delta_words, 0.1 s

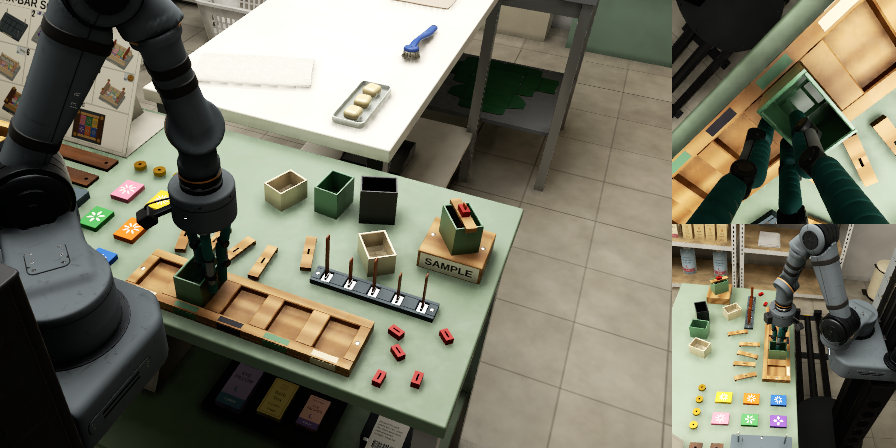R -186 791 817, 0 100 1, -92 0 40, 19. Base. Camera 847, 2 63 77, 100 -3 0

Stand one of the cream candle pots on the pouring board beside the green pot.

R up 8
